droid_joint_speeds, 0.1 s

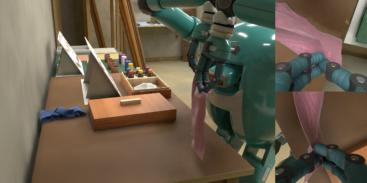R joints 129 32 -67 107 109 -98 138, 326 54 271, 19 -5 -98, 82 -54 18, 0, tips 0 -7 146, 12 -2 145, -12 5 147. L joints 108 76 -61 122 -71 92 156, 400 171 252, 15 -10 -98, 13 99 -8, 0, tips 0 4 145, 12 -3 144, -12 -4 147. Torso joints 455. Base. Camera 928 692 502, -47 -81 -34, -86 50 0

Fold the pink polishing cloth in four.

[0.00, 0.00, 0.00, 0.00, 0.00, 0.00, 0.00, 1.00, 0.000, 0.000, 0.000, 0.000, 0.000, 0.000, 0.000, 0.000, 0.000, 0.00, 0.00, 0.00, 0.00, 0.00, 0.00, 0.00, 1.00, 0.000, 0.000, 0.000, 0.000, 0.000, 0.000, 0.000, 0.000, 0.000, 0.000, 0.000, 0.000, 0.00]
